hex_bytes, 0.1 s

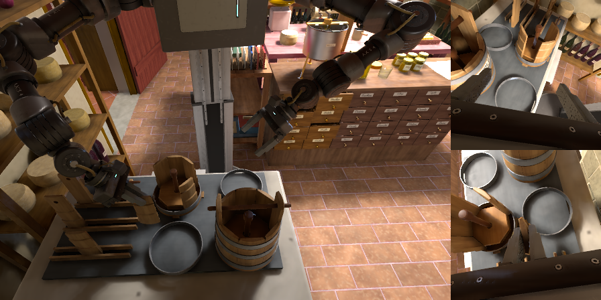R -245 579 396, 57 82 2, 4 0 -100, 11. L 77 519 576, -73 64 -23, -30 0 96, 110. Base. Camera 774, -1 70 71, 100 1 0

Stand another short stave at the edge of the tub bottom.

89B77387B800800800FEC800800800800800800000800800800
